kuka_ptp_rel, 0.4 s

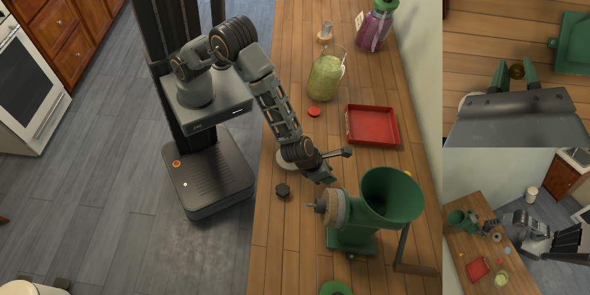R joints -16 40 96 66 30 67, 587 244 67, 31 56 -77, 94 -32 14, 29. Torso joints 511. Base. Camera 836 -194 890, -51 18 -84, 41 91 -5

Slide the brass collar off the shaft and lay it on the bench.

PTP_REL {A1 -4.16, A2 5.66, A3 -7.71, A4 -22.42, A5 1.36, A6 29.18}
GRIP(18.6)
